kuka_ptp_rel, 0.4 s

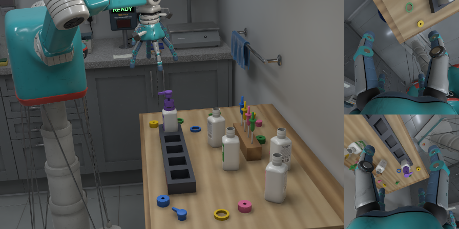R joints 6 121 8 120 -57 83 125, 314 -411 350, 5 3 -100, 6 100 3, 126, tips 0 -73 123, 72 0 123, 0 72 123, -72 0 123. L joints 121 20 -93 75 -55 81 -17, 416 -54 334, 0 0 -100, 0 -100 0, 126, tips 0 73 123, 73 0 123, 0 -73 123, -73 0 123. Torso joints 533. Base. Camera -89 -1730 730, 30 87 -38, 94 -34 -5

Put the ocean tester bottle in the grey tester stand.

R: PTP_REL {A1 15.40, A2 -13.60, A3 -13.85, A4 -4.91, A5 -9.71, A6 7.19, A7 0.60}
L: PTP_REL {A1 0.07, A2 0.04, A3 0.06, A4 -0.13, A5 0.07, A6 0.15, A7 -0.10}
SET_torso({t1 -1.3})
